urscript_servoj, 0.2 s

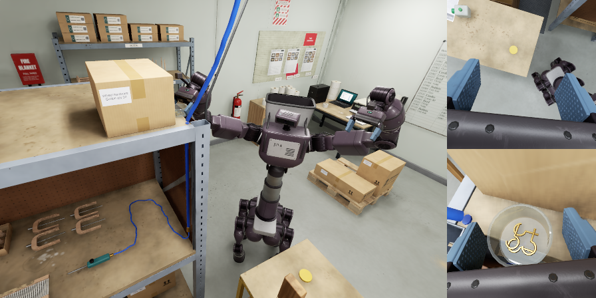R joints 98 75 -35 67 -124 93 23, 619 -521 1724, 81 -29 -51, -34 -94 -1, 94. L joints 113 72 -51 82 -70 105 7, 510 255 1692, 43 -29 -85, -66 -75 -8, 94. Torso joints 374. Camera 1471 -147 2113, -83 -16 -54, -23 97 6
servoj([1.7172, 1.3019, -0.6106, 1.1705, -2.1595, 1.6154, 0.3956]) # right
rq_move(0) # right
servoj([1.9740, 1.2490, -0.8902, 1.4375, -1.2176, 1.8395, 0.1157]) # left
rq_move(0) # left
set_torso([0.374])

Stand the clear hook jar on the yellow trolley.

rq_move(98) # right
